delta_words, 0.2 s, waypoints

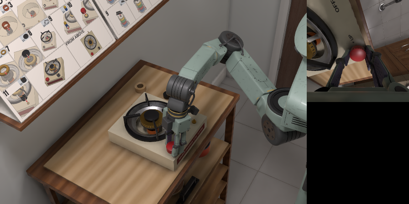R -5 1072 903, -13 99 -8, 56 0 -83, 41. Base. Camera 1172, -5 69 72, 100 7 0

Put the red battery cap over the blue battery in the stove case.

R down 1 open 13 B500500500
